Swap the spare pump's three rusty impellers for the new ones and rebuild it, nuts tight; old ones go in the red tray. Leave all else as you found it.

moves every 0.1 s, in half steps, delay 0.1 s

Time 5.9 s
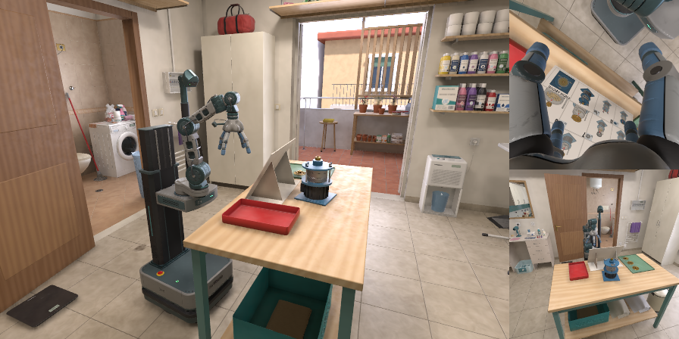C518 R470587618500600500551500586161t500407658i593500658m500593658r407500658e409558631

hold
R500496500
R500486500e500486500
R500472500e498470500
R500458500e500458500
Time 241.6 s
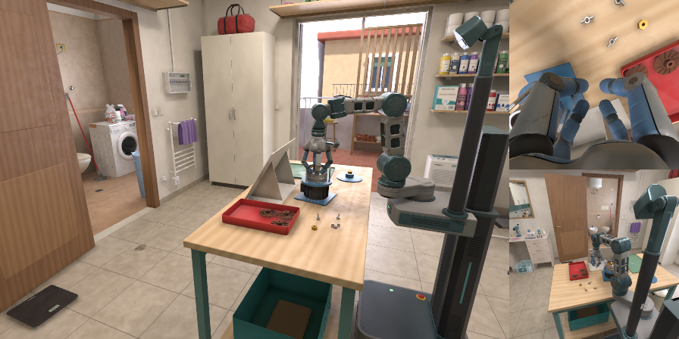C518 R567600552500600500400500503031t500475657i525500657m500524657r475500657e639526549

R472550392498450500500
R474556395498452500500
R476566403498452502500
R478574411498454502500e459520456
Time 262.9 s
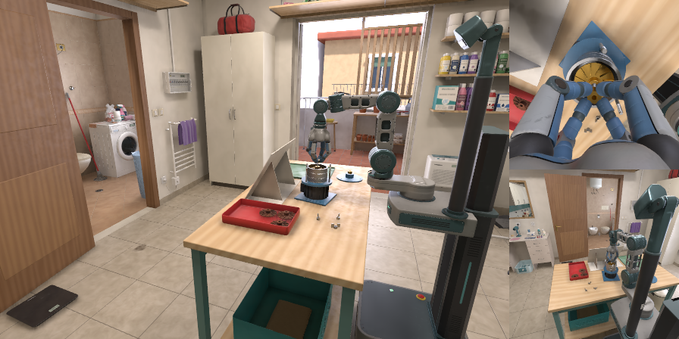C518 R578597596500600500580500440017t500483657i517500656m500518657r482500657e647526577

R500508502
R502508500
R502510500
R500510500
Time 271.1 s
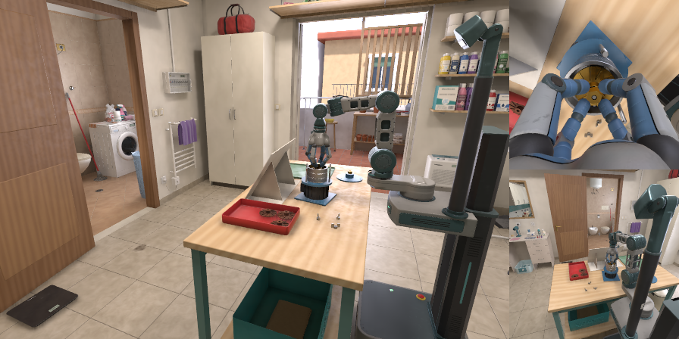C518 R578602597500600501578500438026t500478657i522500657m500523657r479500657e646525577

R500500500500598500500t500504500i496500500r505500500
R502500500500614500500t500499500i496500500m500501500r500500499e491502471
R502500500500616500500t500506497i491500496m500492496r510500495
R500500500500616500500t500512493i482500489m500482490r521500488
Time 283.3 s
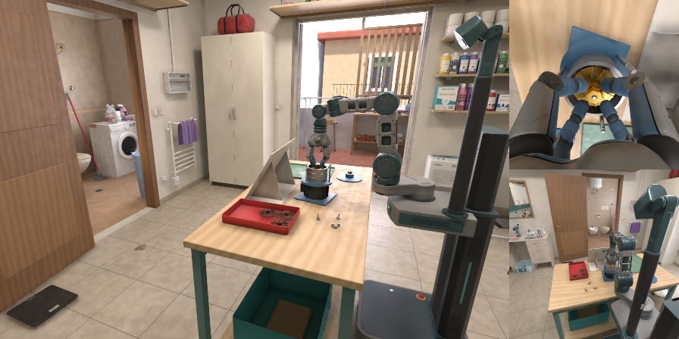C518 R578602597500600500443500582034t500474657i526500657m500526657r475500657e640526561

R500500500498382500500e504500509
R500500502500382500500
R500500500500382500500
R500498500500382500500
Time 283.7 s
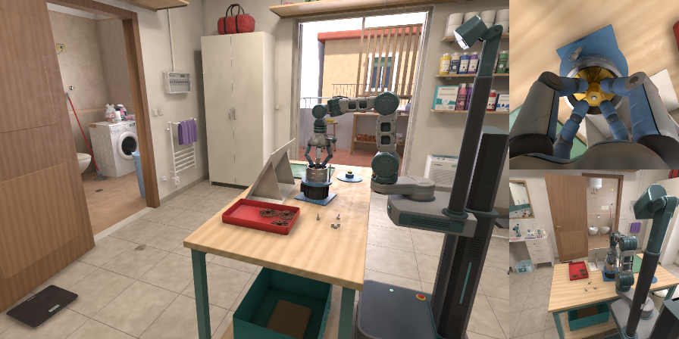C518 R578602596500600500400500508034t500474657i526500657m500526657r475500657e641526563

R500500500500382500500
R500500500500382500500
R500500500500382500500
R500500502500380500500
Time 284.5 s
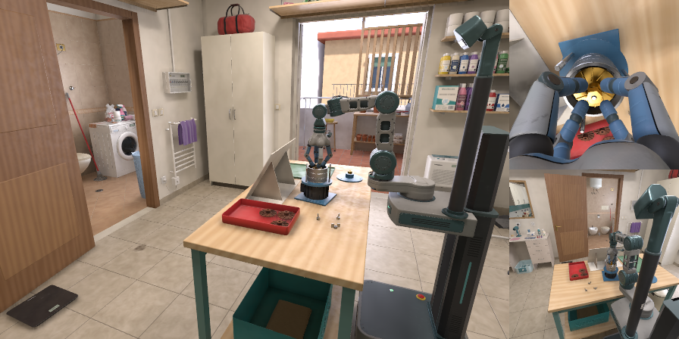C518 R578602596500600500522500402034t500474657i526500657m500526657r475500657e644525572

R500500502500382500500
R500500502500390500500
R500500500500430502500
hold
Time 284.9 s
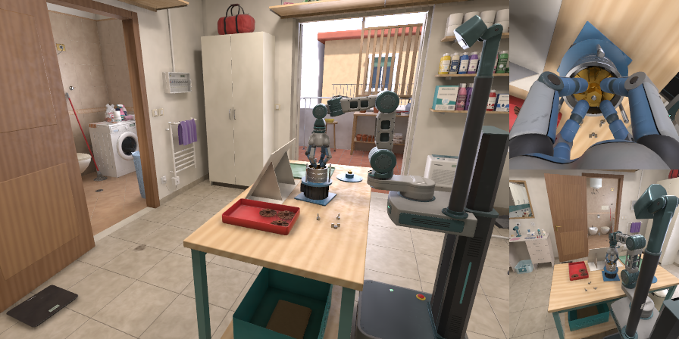C518 R578602597500600501581500442034t500474657i526500657m500526657r475500657e646525577

R502498500500496500500
hold
hold
R500500500500506500500t500504500i496500500m500495500r504500500
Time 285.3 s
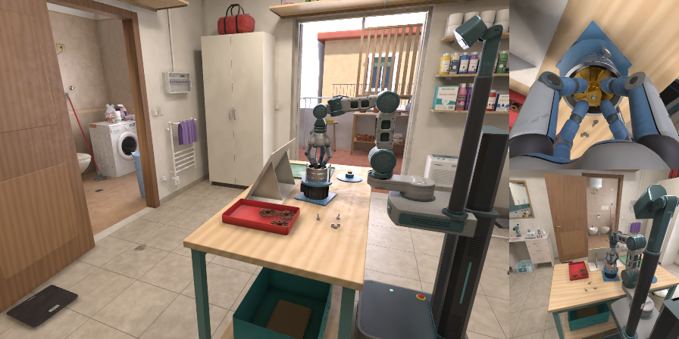C518 R578602597500600501583500444034t500474657i526500657m500526657r475500657e646525577

R500500500500512500500
R500500500500518500500t500504500i495500500m500495500
R500500500500528500500t500504500i495500500m500495500r504500500
R500500500500560500500t500504500i495500500m500495500r504500500
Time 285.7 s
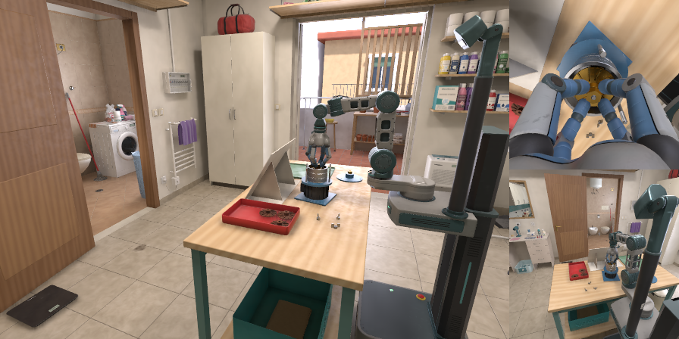C518 R578602597500600501576500435025t500478657i522500657m500522658r478500657e646525576

R500500498500592500500t500504500i495500500m500495500e490500476
R500500500500608500500t500499500i499500500m500499499r501500500
R500500500500610500500t500509495i484500492m500483491r516500492
R500500500500610500500t500520488i469500479m500469479r531500480
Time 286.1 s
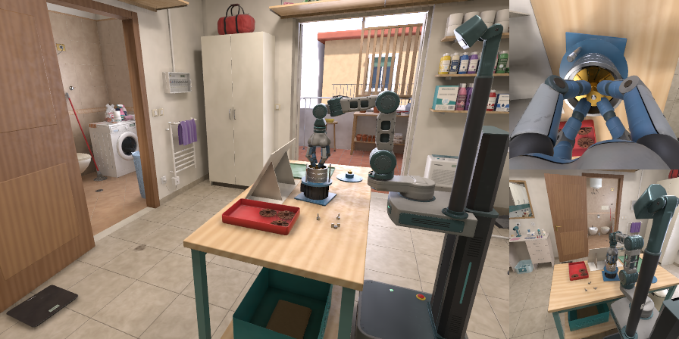C518 R578602596500600500520500402021t500480657i519500658m500519658r480500658e645525572

R500500500500610500500t500527482i460500468m500460469r541500469
R500500500500610500500t500525484i461500470
R500498500500610500500m500462471r539500471
R500498500500610500500
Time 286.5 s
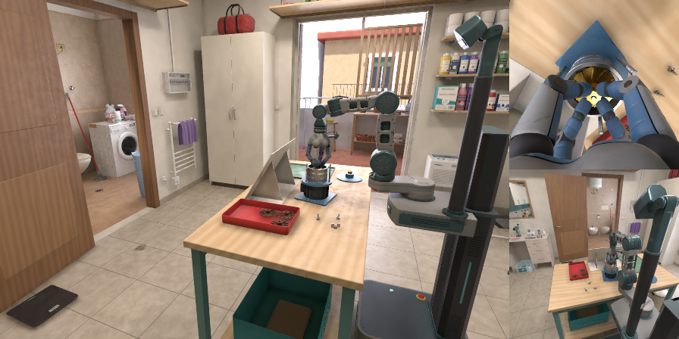C518 R578603596500600500442500418016t500483655i517500656m500517656r482500656e643525569

R500498502500610500500
R500498502500610500500
R500498502500610500500e489502478
R500498502500610500500
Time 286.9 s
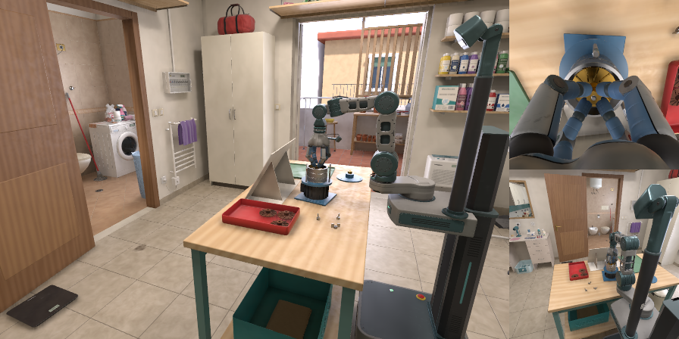C518 R578603596500600500401500486016t500483655i517500656m500517656r482500656e642526565

R500498500500610498500
R500498502500610498500
R502498500500606500500
R502498500500588502500
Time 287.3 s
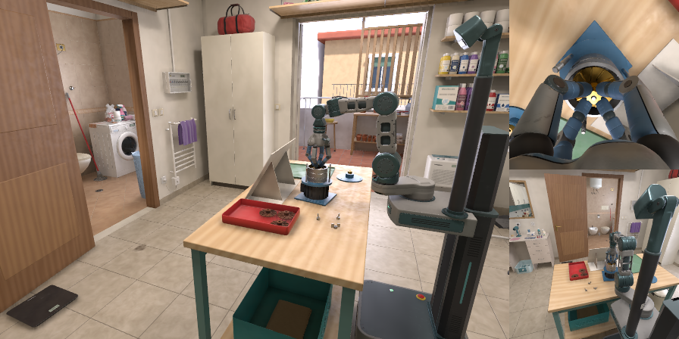C518 R578603596500600500422501562016t500483655i517500656m500517656r482500656e640526562

R502498500500566500500
R502498500500554500500
R502498500500552500500
R502498500500554500500
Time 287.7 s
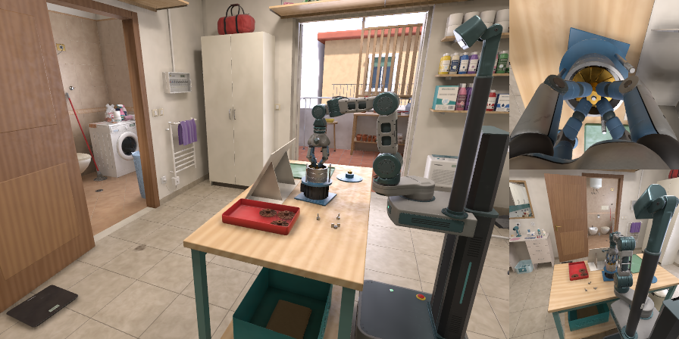C518 R578603596500600500460500592016t500483655i517500656m500517656r482500656e639526560

R502498500500552500500
R502498500500552500500
R502498500498554500500
R502498500498554500500
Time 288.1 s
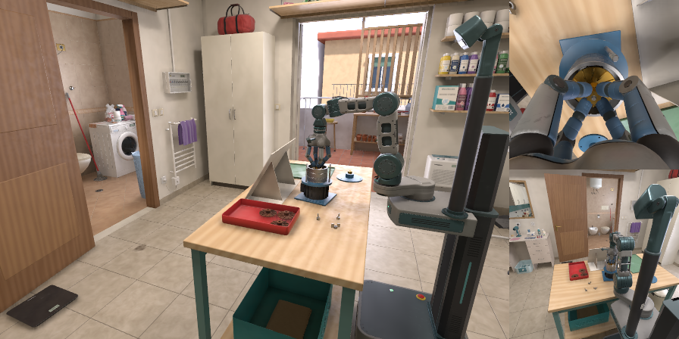C518 R578603597500600500504500600016t500483655i517500656m500517656r482500656e639526559

R502498500500552500500
R502498500500552500500
R502498500500554500500
R502498500500554500500t500523486r539500470
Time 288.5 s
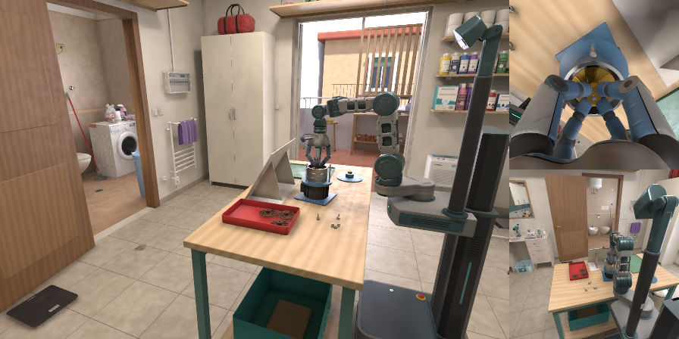C518 R578603597500600500537500593016t500483655i517500657m500517656r482500656e638526558

R502498500500552500500
R502498500500540500500
R502498500500526500500
R500500500500498500500
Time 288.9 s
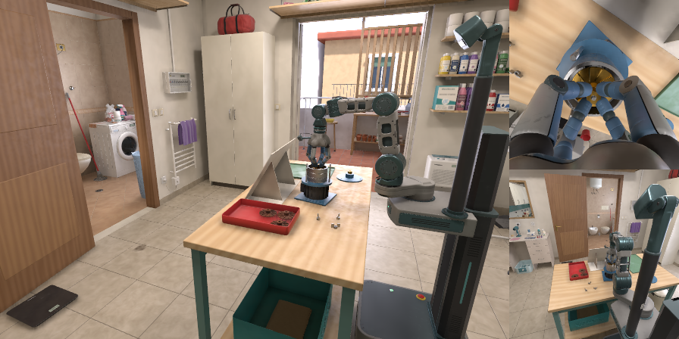C518 R578603597500600500565500576016t500483655i517500657m500517656r482500656e638527558

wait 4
Rt500520488i466500475m500467477r535500475
Rt500509496i484500492m500485492r516500492
Rt500499500i501500500m500501500r499500500
Rt500497500i503500500m500503500r497500500
Rt500496500i504500500m500504500r496500500
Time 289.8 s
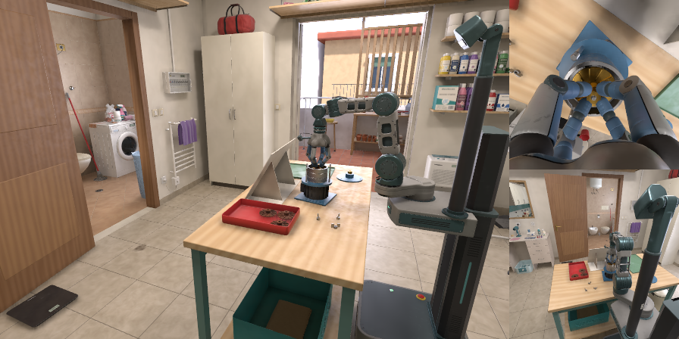C518 R578603597500600500562500579018t500482656i518500657m500518657r481500657e638527558

Rt500496500m500503500r497500500
Ri502500500
Ri504500500m500504500r497500500
R500498500t500498501m500504500
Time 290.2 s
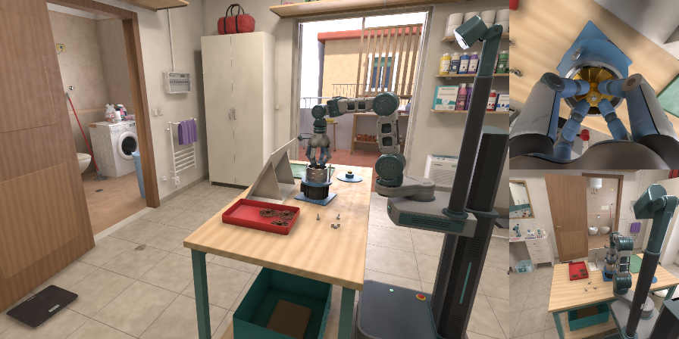C518 R578603597500600500562500578026t500477656i522500657m500522657r477500657e638527558

R502482500t500498501i503500500r497500500
R502462500t500498501i502500500
R503450505500494500500t500498501
R508448510500486500500
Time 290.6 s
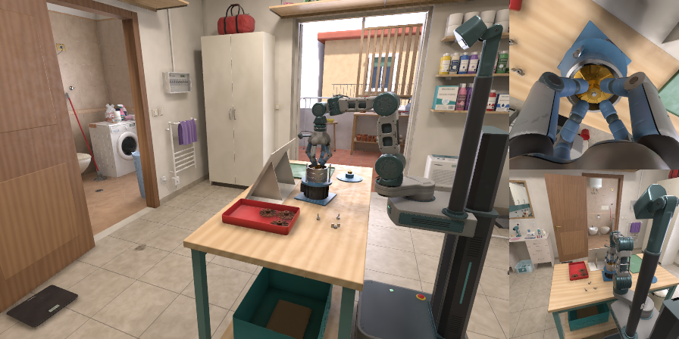C518 R578599596500600500562500578032t500475657i525500657m500526657r474500657e639526558

R523462528498478500500
R541482546498472500500
R560506568500466498500
R574522584500458498500
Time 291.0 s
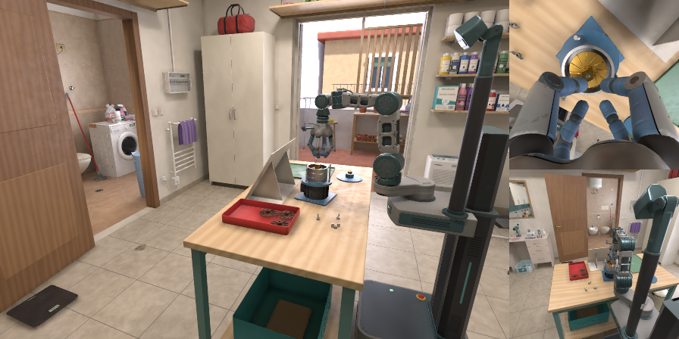C518 R583591602499600500550500587033t500474658i526500657m500526657r474500657e641526559

R580532591500456500500
R580538593500458500500
R580544591502458500500
R579546589502458500500
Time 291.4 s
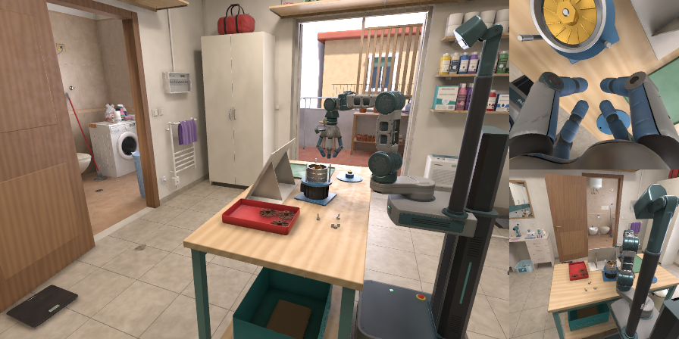C518 R599597621499600499521501598033t500474658i526500657m500526657r474500657e644526565

R579548589502460498500
R579550589502462498500
R577552589500460500500
R577552587500460500500
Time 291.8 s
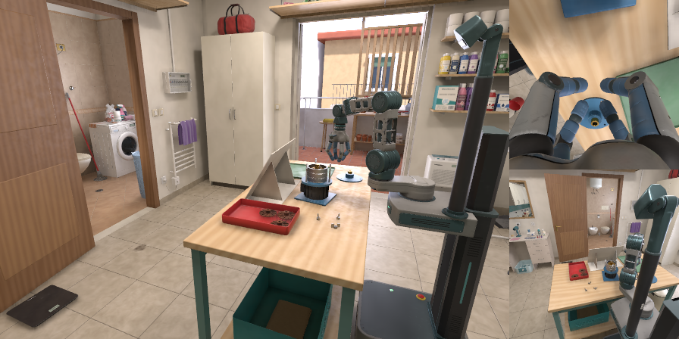C518 R616608640500600500491500600033t500474658i526500657m500526657r474500657e645526576

R577554587502460500500
R577556585502458500500
R572554582502458500500
R567552577502460500500
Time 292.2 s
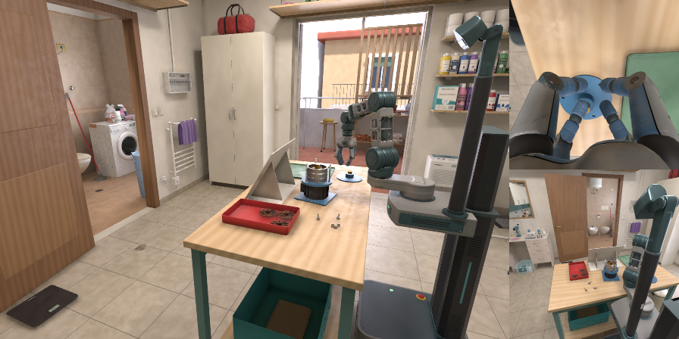C518 R632619658500600499461501592033t500474658i526500657m500526657r474500657e647527594

R553544562502462500500
R539536545502464500500
R520522526502476500500
R506508509502490500500
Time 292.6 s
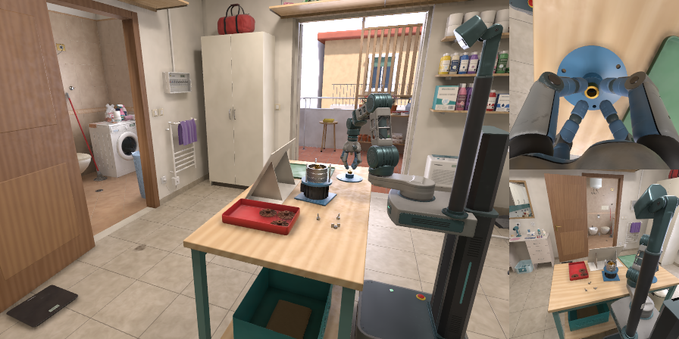C518 R644629672500600499437501578033t500474658i526500657m500526657r474500657e651530609

hold
R500498498
Rt500496500i504500501m500504501r496500501
R500504500t500485500i516500501m500516501r485500501
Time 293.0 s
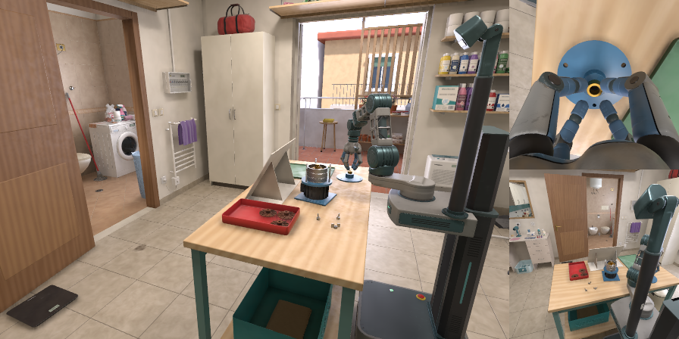C518 R645630673500600500433500575033t500474658i526500657m500526657r474500657e652530610

R498510500i515500500r485500500
R498528500m500512500
R498546500
R498552500i502500500e491516523
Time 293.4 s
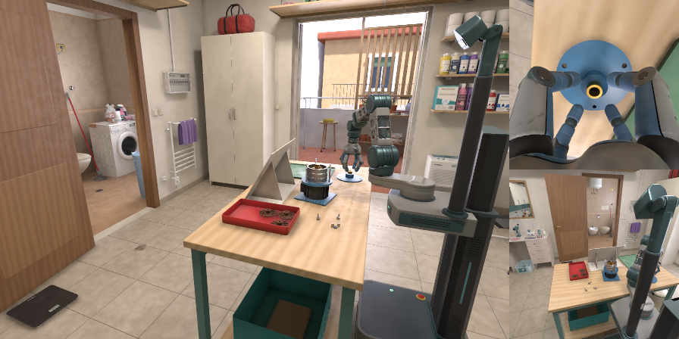C518 R645634673500600500434500575063t500459658i540500657m500541658r459500657e651531613

R500546500
R500530500
hold
hold
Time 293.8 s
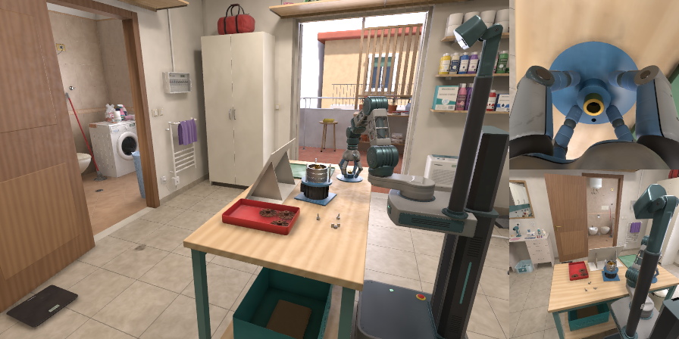C518 R645642673500600500433500575064t500459658i541500657m500542658r458500657e650533616

hold
Rt500504500i497500500m500496500r503500500
Rt500505500i495500500m500494500r504500500
Rt500505500r504500500
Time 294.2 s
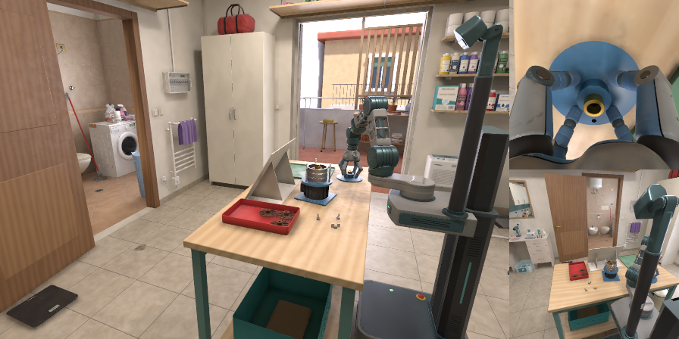C518 R645643673500600500434500575063t500459658i541500657m500541658r459500657e650533616

Rt500505500i495500500m500494500r504500500
Rt500505500i495500500m500494500r504500500
Rt500505500i495500500m500494500r504500500
Rt500505500i495500500m500494500r504500500
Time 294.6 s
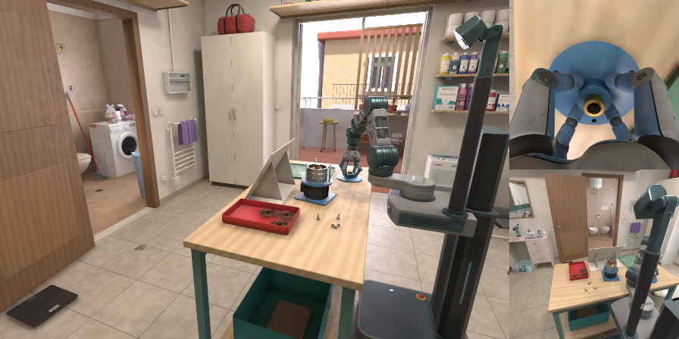C518 R645643673500600500434500575049t500466658i535500657m500534658r464500657e650533616

Rt500501500i495500500m500499500r504500500
Ri499500500r504500500
Rt500502499m500497499r499500500
Rt500512495i485500494m500482493r513500495
Rt500522490i469500485m500467484r529500486
Rt500531484i457500473m500455472r542500475
R500484500
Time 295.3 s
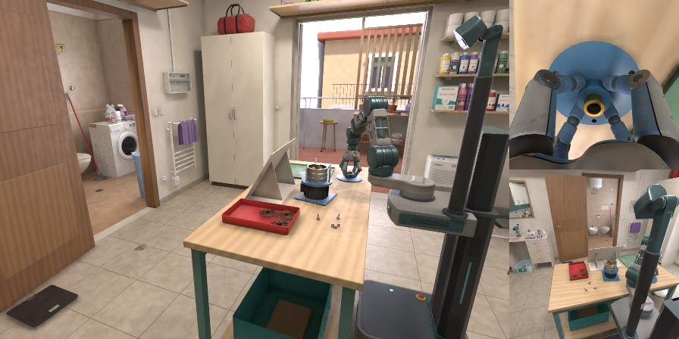C518 R645643673500600500434500575043t500469657i530500657m500531658r469500657e650533616

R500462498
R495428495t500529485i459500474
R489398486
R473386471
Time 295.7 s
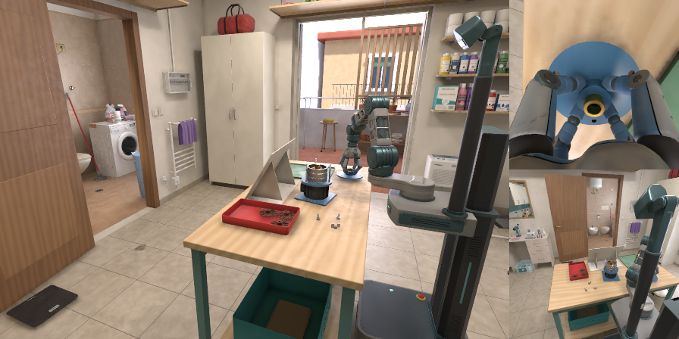C518 R645635673500600500434500575042t500470657i530500657m500530658r469500657e650531612

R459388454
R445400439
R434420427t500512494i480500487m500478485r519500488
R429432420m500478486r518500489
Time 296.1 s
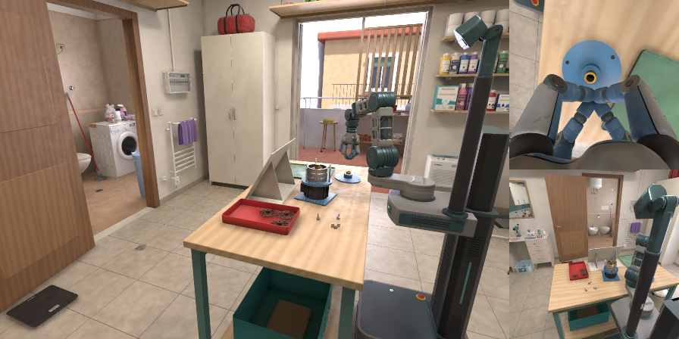C518 R635610662500600501434499575001t500489648i509500647m500509648r491500647e649526591

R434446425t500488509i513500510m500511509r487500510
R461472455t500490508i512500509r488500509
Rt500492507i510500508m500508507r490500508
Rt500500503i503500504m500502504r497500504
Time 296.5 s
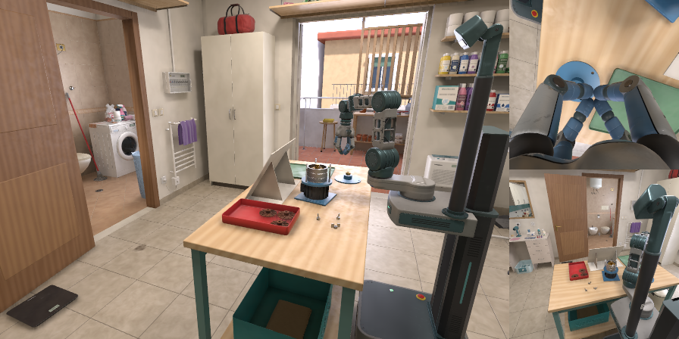C518 R625601650500600501434500575017t500481656i517500655m500516655r482500655e648526582

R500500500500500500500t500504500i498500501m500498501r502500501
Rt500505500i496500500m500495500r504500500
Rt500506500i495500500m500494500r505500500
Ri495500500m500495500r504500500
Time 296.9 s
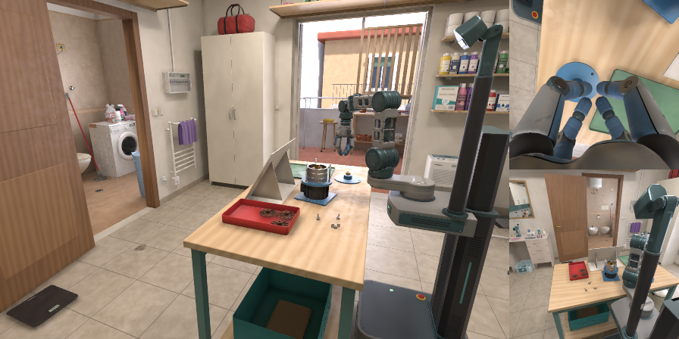C518 R625601650500600500434500575014t500483657i517500657m500516658r482500657e648526582

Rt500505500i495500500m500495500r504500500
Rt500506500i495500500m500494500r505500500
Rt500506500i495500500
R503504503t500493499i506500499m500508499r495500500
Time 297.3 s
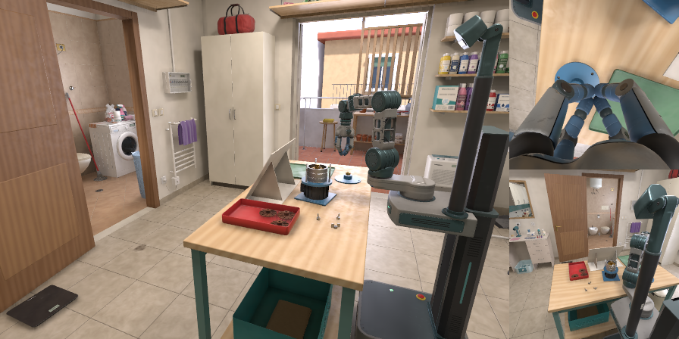C518 R625601650500600500434500575002t500489658i513500658m500510659r487500658e648526582

R513524513500496500500t500478500i518500499m500521498r483500499
R527546527500494500500t500467501i528500499m500530499r472500500
R540570540498492500500t500476500r476500500
R547584547500492500500m500515500
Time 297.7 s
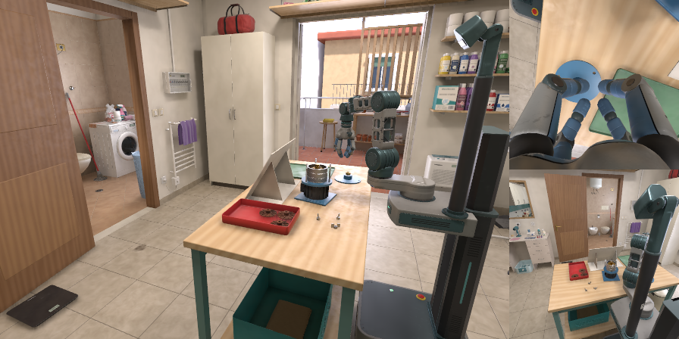C518 R627606653500600500432500573037t500471659i527500658m500526658r473500658e648526585

R547586547500492500500
R545578543502492500500
R537564535502492500500
R527546527502494500500
